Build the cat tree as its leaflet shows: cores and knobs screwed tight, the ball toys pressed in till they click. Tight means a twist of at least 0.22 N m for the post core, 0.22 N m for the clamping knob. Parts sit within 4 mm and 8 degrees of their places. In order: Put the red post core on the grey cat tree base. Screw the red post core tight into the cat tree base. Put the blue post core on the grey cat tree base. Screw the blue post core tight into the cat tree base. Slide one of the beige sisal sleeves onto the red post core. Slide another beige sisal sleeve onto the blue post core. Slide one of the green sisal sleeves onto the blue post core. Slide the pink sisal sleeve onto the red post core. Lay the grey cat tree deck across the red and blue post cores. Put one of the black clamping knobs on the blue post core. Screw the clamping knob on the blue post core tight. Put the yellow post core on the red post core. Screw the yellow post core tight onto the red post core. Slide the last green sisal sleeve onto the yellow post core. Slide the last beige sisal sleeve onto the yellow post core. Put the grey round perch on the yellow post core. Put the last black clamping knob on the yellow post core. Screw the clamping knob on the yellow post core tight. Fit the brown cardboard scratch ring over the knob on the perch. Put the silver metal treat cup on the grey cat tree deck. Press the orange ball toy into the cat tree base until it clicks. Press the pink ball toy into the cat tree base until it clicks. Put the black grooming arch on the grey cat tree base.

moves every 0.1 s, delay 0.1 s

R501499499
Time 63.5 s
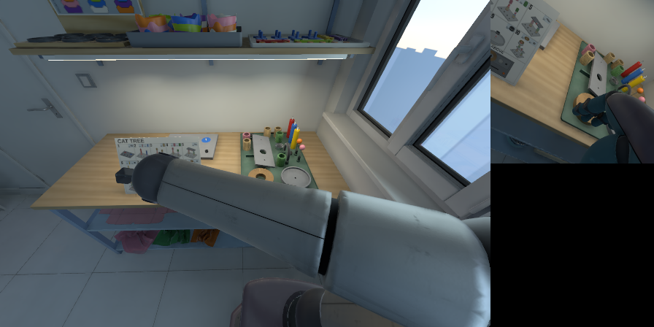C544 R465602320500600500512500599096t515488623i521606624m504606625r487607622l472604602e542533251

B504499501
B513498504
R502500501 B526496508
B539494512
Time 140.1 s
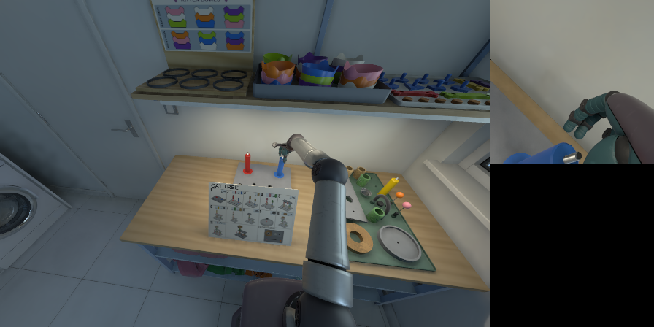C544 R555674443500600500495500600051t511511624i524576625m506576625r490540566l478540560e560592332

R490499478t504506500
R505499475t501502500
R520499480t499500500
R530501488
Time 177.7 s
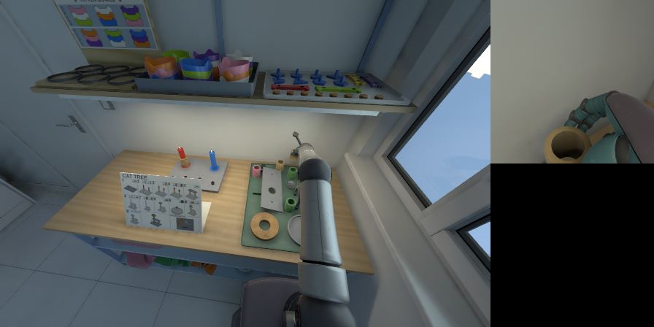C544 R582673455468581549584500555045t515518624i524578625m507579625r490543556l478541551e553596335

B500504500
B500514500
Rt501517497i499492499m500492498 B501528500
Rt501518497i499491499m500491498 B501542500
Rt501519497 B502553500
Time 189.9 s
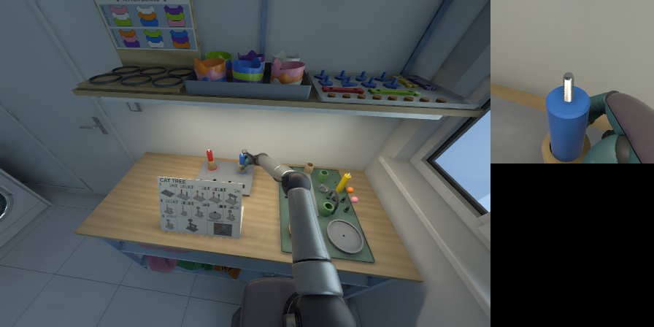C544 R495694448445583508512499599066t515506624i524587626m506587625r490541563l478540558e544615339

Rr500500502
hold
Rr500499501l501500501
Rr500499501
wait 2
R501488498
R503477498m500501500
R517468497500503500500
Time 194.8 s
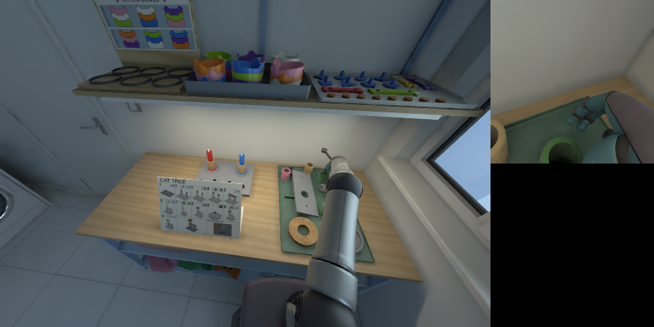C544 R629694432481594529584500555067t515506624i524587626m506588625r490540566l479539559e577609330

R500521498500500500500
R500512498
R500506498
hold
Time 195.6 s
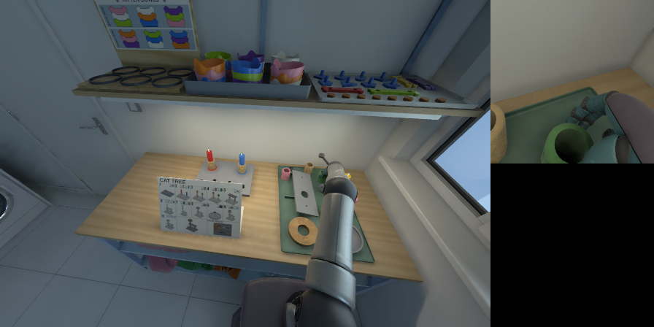C544 R629701432482594529584500554052t515513625i524580626m506580625r490540566l479539559e578613331

Rt502519497i499494499m500493498r500500498l500500498
Rt503531493i498488498m500487497r500500497
Rt502531492i499485498m500485496l501500497
Rt502532491i498481497m500481495r500500497
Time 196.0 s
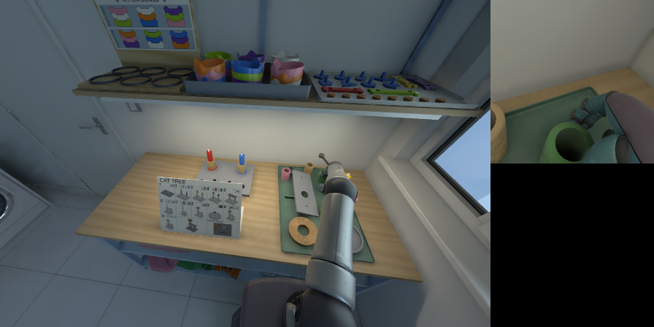C544 R629701432481594529584500554046t516518624i524579625m506579625r490540563l479539558e578613331

Rt502530492r500500497l501501498
Rt502526493i499484497m499484496l500500498
Rt501521495i500490498m499489497r500500497l500500498
Rt501515497i500493499m500493498l500500498
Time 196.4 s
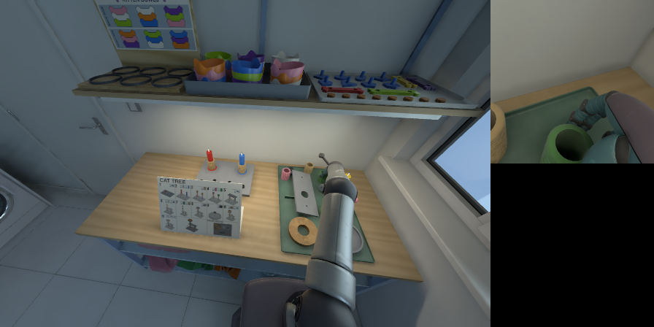C544 R629701432482594529584500554043t515519624i524576625m506576625r490540560l479540555e578613331

Rt500510498i500496499m500495499r500501497l500501498
R499497499t500506500i500498500m500497500l500501498
R499488499t500505500i500498500
R497477499t501508499m500495499r500502499l500501499
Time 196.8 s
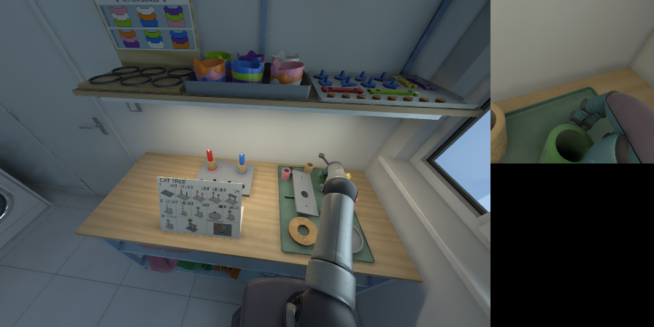C544 R629701432481594529584500554046t514516625i524577625m506578625r490541557l478541552e577613331

R491460500500499500500t501511498i499495499m500494498
R481447501500498500500t501513498i499494499m500493498
R464444503500496500500t501515497i499493499m500492498
R448448505500494500500t501518497i499492499m500491498r499501499
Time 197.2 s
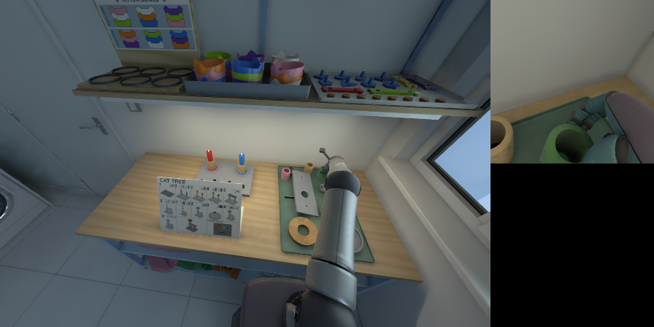C544 R624687432481594528583500556046t515516624i524577625m506577625r490543557l478541552e574600330

R434458507500492500500t501518497l500500499
R427466508500492500500
R423471508500491500500t501517497m499491498
R422474508500491500500
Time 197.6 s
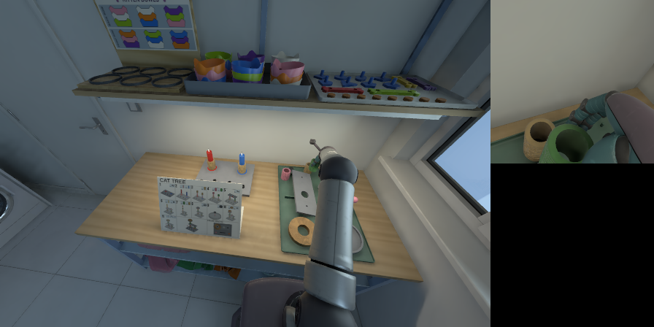C544 R603675435479594527578500562045t514517624i524577625m506577625r489543556l478542551e563587329

R421474508500491500500t501515497i500493499
R421475508500491500500m500492498
R421474508500491500500t501515498
R422475508500491500500t501514498i499494499
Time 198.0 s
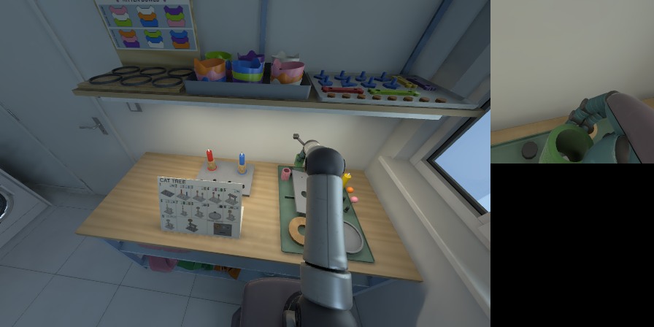C544 R579668438477594525572499570045t514517624i524577625m506577625r489543556l478541551e550579328

R422475508500491500500
R422475508500491500500
R422475508500491500500t501514498m500493499
R422474509500491501500
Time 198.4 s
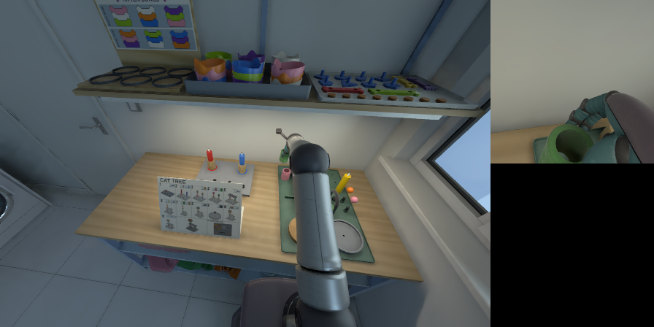C544 R558661440475594523566499575045t514517624i524577625m506577625r489543556l478541551e541576327

R422474508500491501500
R422474508500491500500m500493498
R422474508500491500500
R422474508500491500500
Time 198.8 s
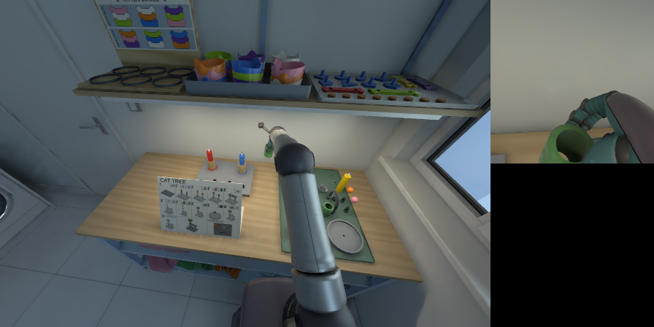C544 R530652444472594520557499582045t514517624i524577625m506577625r489543556l478541551e528575326

R423475508500491500500
R424477508501492500500
R429485507501492500500
R436496506501493501500
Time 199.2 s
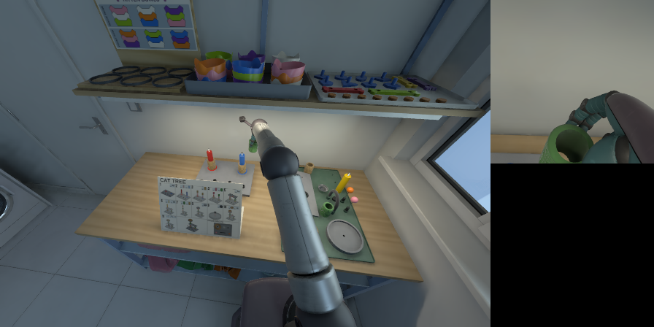C544 R509646447471594518550499586045t514517624i524577625m506577625r489543556l478541551e522577326

R455510504500495501500
R474518502
R490516500
hold
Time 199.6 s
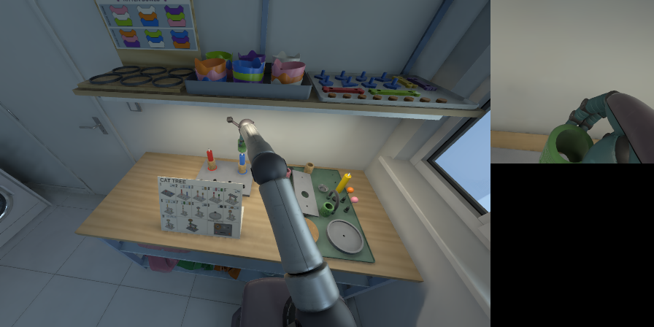C544 R495650448470594516546500589045t514517624i524577625m506577625r489543556l478541551e516585328

hold
hold
hold
hold
hold
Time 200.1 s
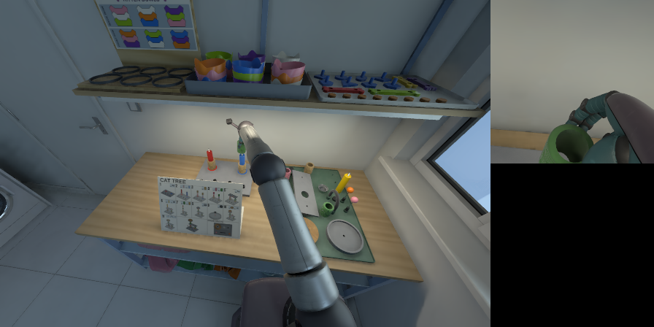C544 R494651448470594516546500589045t514517624i524577625m506577625r489543556l478541551e515585328

R502499498
R503498498
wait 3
R501499499
hold
hold
R501505499499500498500
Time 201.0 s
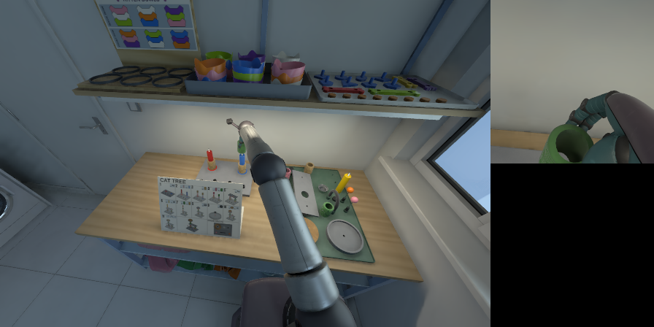C544 R495650448470594516546499589045t514517624i524577625m506577625r489543556l478541551e516585328

R501511500499500497500
R501517500
R501519500
R501519499
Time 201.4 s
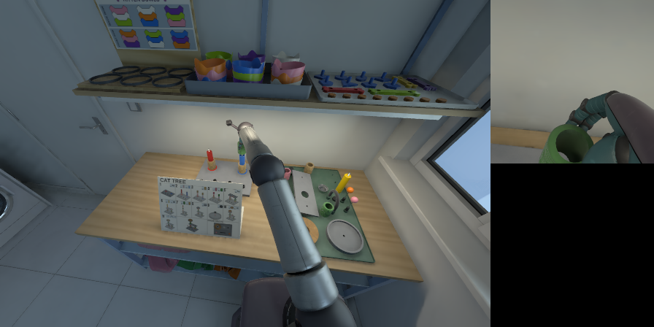C544 R495654449472595515545499589045t514517624i524577625m506577625r489543556l478541551e515588329

R501517498
R501512498
hold
hold
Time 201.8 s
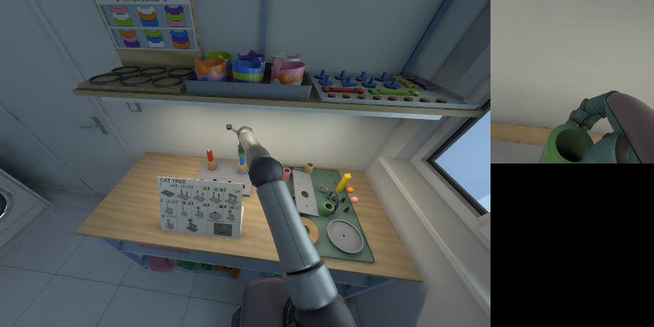C544 R495659449472595515545499589045t515517624i524577625m506577625r489543556l478541551e514590330

R502504498499500500500
Rt500515498i500494500m499492498
hold
R501501499
